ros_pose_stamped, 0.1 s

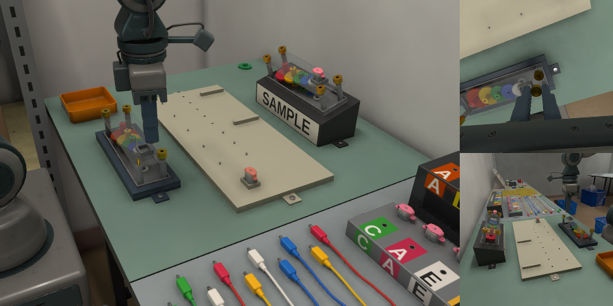R 311 -86 922, 0 0 -100, -25 -97 0, 15. Camera 112 -695 1275, 41 74 -53, 88 -48 1
pose: {position: {x: 0.3107, y: -0.0861, z: 0.9224}, orientation: {x: -0.992, y: 0.127, z: 0.000, w: 0.001}}
gripper: {position: 0.0153}

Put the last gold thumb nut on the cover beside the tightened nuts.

pose: {position: {x: 0.3063, y: -0.0872, z: 0.9223}, orientation: {x: -0.997, y: 0.079, z: 0.000, w: 0.001}}
gripper: {position: 0.0087}
